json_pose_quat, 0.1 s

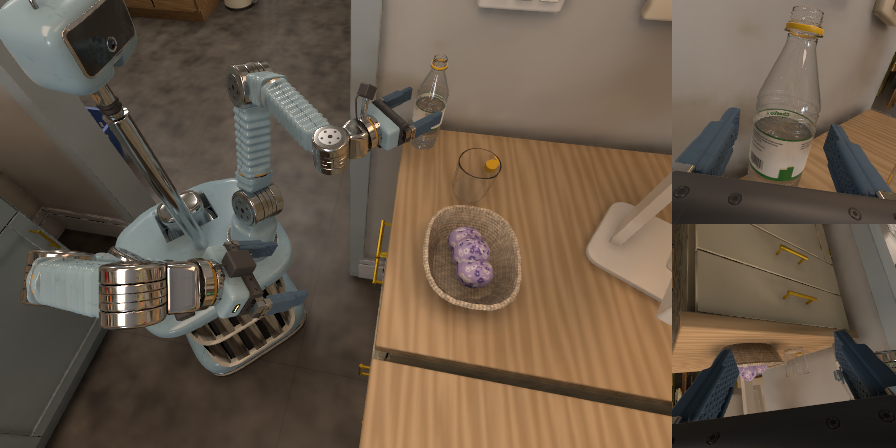R 469 114 1004, 2 78 -63, -100 3 0, 94. L 314 538 1033, 1 100 0, 100 -1 0, 83. Camera 744 52 1542, -47 29 -83, 56 83 -3
{"right": {"position": [0.469, 0.114, 1.004], "rotation": [0.310, -0.628, 0.648, 0.300], "gripper": 0.094}, "left": {"position": [0.314, 0.538, 1.033], "rotation": [0.498, -0.504, -0.495, -0.503], "gripper": 0.083}}

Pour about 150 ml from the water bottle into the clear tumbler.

{"left": {"position": [0.315, 0.574, 1.033], "rotation": [0.497, -0.505, -0.494, -0.504]}}
